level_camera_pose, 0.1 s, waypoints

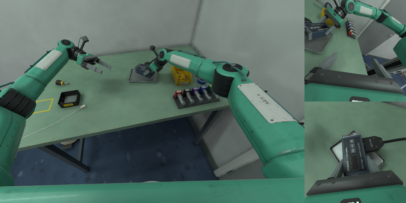R -27 537 725, -54 77 35, 54 -1 84, 65. L -256 409 570, 88 39 -26, -7 -43 -90, 110. Camera 604, 0 77 64, 100 0 0
R493634431446577535554499584065 L436602393588539474493457410110

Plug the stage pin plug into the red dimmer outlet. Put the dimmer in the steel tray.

R494636432445576535554500584055 L436602392
